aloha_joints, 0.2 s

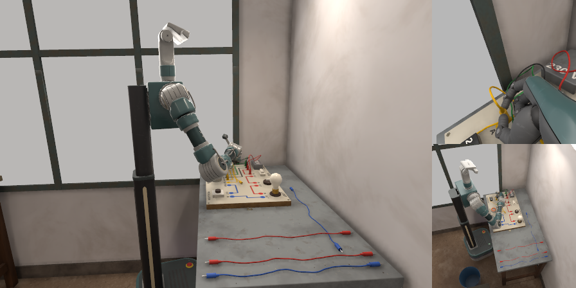R joints 21 23 -56 101 54 -38 35, 399 165 884, -35 68 -64, 89 46 1, 0, tips 17 36 106, 21 58 109, 6 45 62, -11 44 55, -22 42 50. Torso joints 789. Base. Camera -75 -1246 1323, 27 94 -22, 96 -28 -2
[0.375, 0.400, -0.982, 1.755, 0.949, -0.657, 0.603, 0.00, 0.017, 0.036, 0.106, 0.021, 0.058, 0.109, 0.006, 0.045, 0.062, -0.011, 0.044, 0.055, -0.022, 0.042, 0.050, 0.789, 0.000, 0.000, 0.000]

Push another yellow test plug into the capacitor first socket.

[0.398, 0.430, -0.966, 1.801, 0.907, -0.720, 0.640, 0.00, 0.019, 0.046, 0.101, 0.021, 0.048, 0.103, 0.006, 0.046, 0.062, -0.010, 0.043, 0.055, -0.021, 0.041, 0.051, 0.789, 0.000, 0.000, 0.000]
